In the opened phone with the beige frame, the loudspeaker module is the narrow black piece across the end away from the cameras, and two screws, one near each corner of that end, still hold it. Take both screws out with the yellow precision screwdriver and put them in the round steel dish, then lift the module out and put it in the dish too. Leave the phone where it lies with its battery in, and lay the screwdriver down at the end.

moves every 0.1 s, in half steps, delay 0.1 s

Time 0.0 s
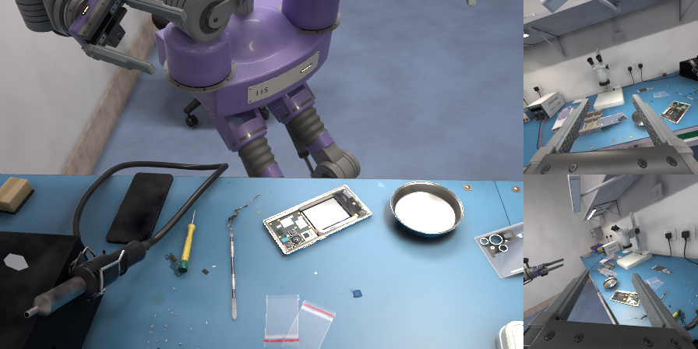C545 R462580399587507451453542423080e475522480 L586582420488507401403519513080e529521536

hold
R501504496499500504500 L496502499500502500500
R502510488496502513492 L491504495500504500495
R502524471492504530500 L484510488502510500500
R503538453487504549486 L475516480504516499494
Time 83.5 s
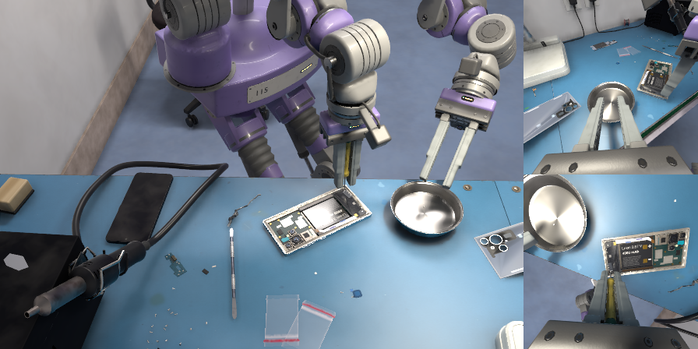C545 R525645388500600500405500469011e478527459 L558636377454554429416500554024e554541493

hold
hold
R500500500
R500496500500506500500
R500494500500548500500
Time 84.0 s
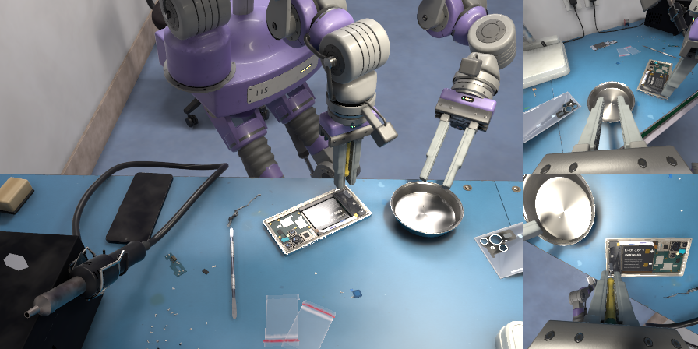C545 R525645388500600500406500465011e478527459 L558636377454554429416500554024e554541493

R500496500500594500500
R500500500500616500500
R500500500500620500500
R500500500500622500500
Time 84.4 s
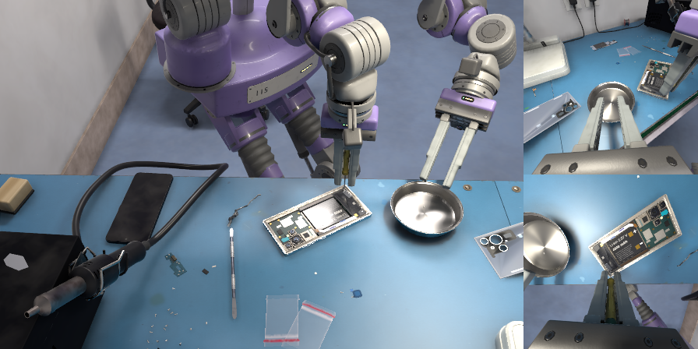C545 R525644388500600500405500531011e478527460 L558636377454554429416500554024e554541493

R500500500500622500500
R500500500500622500500
R500500500500622500500
R500500500500622500500
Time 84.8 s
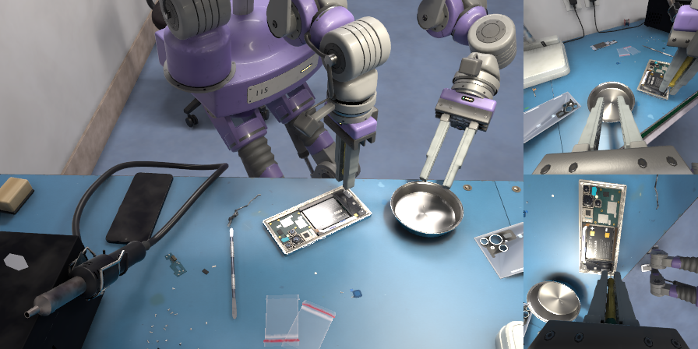C545 R525644388500600500465500594011e478527460 L558636377454554429416500554024e554541493

R500500500500624500500
R500500500500624500500
R500500500500622500500
R500500500500622500500
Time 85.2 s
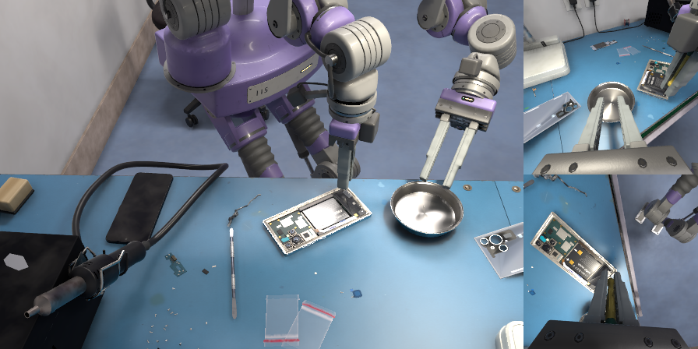C545 R525644388500600500552500585011e478527460 L558636377454554429416500554024e554541493

R500500500500622500500
R500500500500622500500
R500500500500622498500
R500500500500622498500
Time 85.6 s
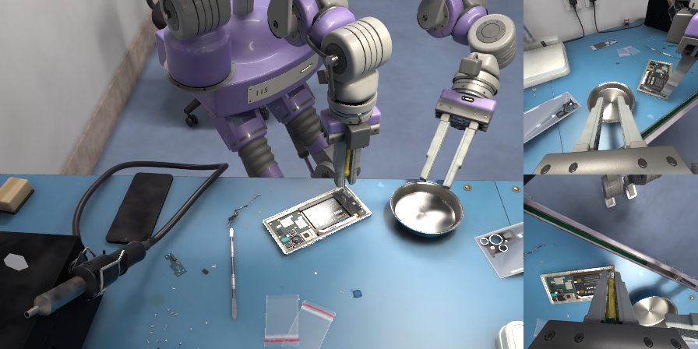C545 R525644388500600500599500513011e478527459 L558636377454554429416500554024e554541493

R500500500500622500500
R500500500500622500500
R500500500500622500500
R500500500500624500500
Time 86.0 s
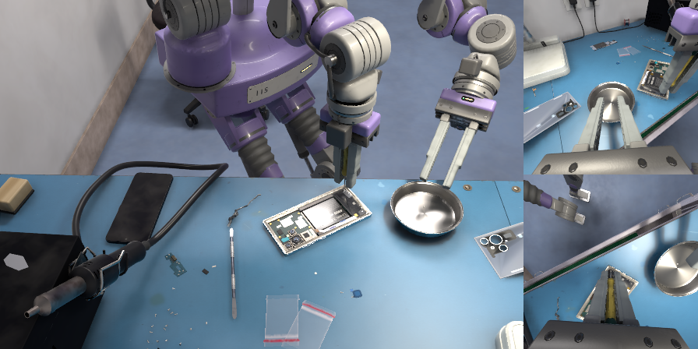C545 R525644388500600500564500423011e478527460 L558636377454554429416500554024e554541493

R500500500500624500500
R500500500500622500500
R500500500500622500500
R500502500500622500500
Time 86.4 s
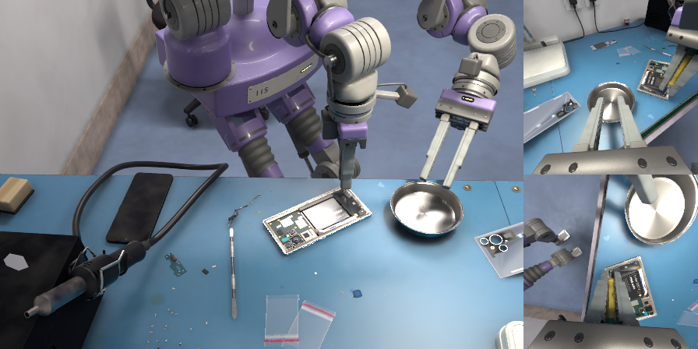C545 R525644388500600500490500401011e478527460 L558636377454554429416500554024e554541493

R500504500500614500500
R500506500500572500500
R500508500500520500500
R500506500500454500500
